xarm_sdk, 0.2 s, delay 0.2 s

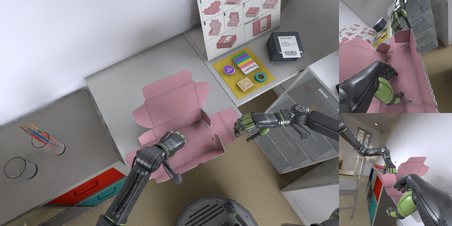R 377 -251 24, -1 73 -69, 53 58 61, 56, tips 15 11 124, 21 82 125, 4 82 125, -13 82 122, -28 84 109. L 466 13 18, 5 1 -100, -29 96 -1, 49, tips 15 -15 124, 21 -79 125, 4 -79 125, -12 -80 121, -28 -82 109. Base. Camera 286 116 903, 34 -17 -92, -49 -87 -2
right.set_servo_cartesian([377.3, -251.3, 23.8, 138.2, -23.1, 157.1])
right.set_gripper_position(492)
right.move_thumb(15.2, 11.4, 124.2)
right.move_index(20.9, 81.8, 125.3)
right.move_middle(4.1, 82.1, 125.1)
right.move_ring(-12.8, 82.1, 121.7)
right.move_little(-27.9, 84.1, 109.3)
left.set_servo_cartesian([466.3, 13.0, 17.5, -179.7, 2.9, -163.2])
left.set_gripper_position(438)
left.move_thumb(15.0, -14.5, 124.2)
left.move_index(21.0, -78.9, 125.2)
left.move_middle(4.1, -79.1, 125.0)
left.move_ring(-12.3, -80.1, 121.3)
left.move_little(-27.8, -81.8, 109.0)
base.move(0.0, 0.0, 0.0)

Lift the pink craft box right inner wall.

right.set_servo_cartesian([405.6, -243.0, 15.1, 138.4, -23.1, 157.1])
right.set_gripper_position(489)
right.move_index(20.9, 82.1, 125.3)
right.move_ring(-12.7, 81.9, 121.7)
right.move_little(-27.7, 83.8, 109.2)
left.set_servo_cartesian([465.0, 15.9, 5.8, -180.6, 2.6, -163.3])
left.set_gripper_position(469)
left.move_thumb(16.0, -11.6, 124.2)
left.move_index(21.1, -80.6, 125.6)
left.move_middle(3.4, -79.1, 124.9)
left.move_little(-28.0, -81.5, 109.2)
base.move(0.1, 0.0, 0.0)
